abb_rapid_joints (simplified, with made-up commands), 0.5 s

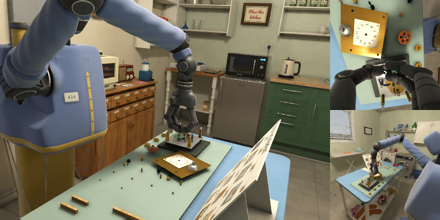R joints 125 10 -107 108 -69 29 14, 636 112 109, 0 0 -100, -99 11 0, 2, tips 0 -14 159, 15 9 159, -15 12 160. Torso joints 454. Base. Camera 1141 -781 472, -53 81 -26, 82 57 8
MoveAbsJ [125.2,10.4,-107.4,108.2,-68.9,29.4,14.3], v10, fine, tool0;
g_MoveTo 1.6;
Set_thumb [0.0,-13.9,159.0];
Set_index [15.2,8.8,159.3];
Set_middle [-15.2,11.6,160.3];
Set_torso [454.1];
Set_base [0.0,0.0,0.0];

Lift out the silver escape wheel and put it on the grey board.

MoveAbsJ [126.1,22.8,-113.0,115.5,-68.7,26.3,7.3], v300, fine, tool0;
g_MoveTo 0.5;
Set_thumb [0.0,-11.9,157.9];
Set_index [15.2,9.0,159.2];
Set_middle [-15.2,7.7,158.8];
Set_base [0.0,0.1,0.0];
